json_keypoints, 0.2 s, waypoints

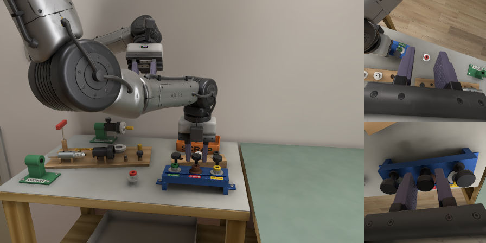R 367 27 84, 0 0 -100, 97 -22 0, 32. L 235 83 282, -7 -74 -67, -100 9 0, 34. Base. Camera 246 -599 385, 12 94 -31, 99 -13 0
{"right": {"points": [367.9, 26.5, 203.5, 342.2, 32.4, 83.7, 392.6, 20.9, 83.4]}, "left": {"points": [243.1, 172.3, 362.2, 208.6, 85.7, 282.1, 262.0, 81.0, 282.1]}, "base": [0.0, 0.0, 0.000]}

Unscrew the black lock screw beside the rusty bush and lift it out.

{"right": {"points": [368.4, 26.1, 203.9, 342.9, 32.2, 84.0, 393.3, 20.5, 83.8]}, "left": {"points": [243.4, 172.0, 362.3, 209.0, 85.4, 282.1, 262.4, 80.7, 282.2]}, "base": [-0.1, 0.1, 0.000]}
